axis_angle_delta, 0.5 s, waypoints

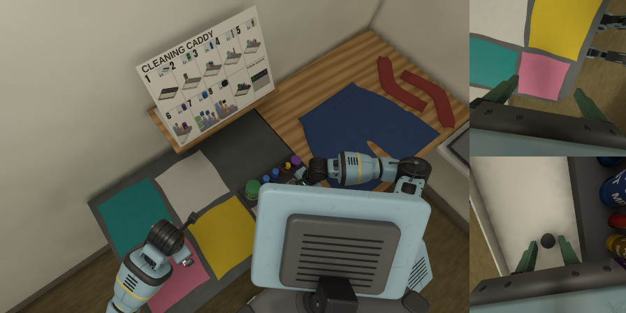R 373 -321 25, 0 19 -98, 100 -1 0, 42. L 436 202 285, 0 0 -100, -100 0 0, 110. Base. Camera 259 123 1210, 32 -24 -92, -60 -80 0

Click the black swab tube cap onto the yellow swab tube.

right position: 0.0 0.0 0.0; rotation: -1.00 -0.03 0.05 10.6
left position: 0.0 0.0 0.0; rotation: -0.19 -0.22 0.96 0.4
base: 0.0 0.0 0.0
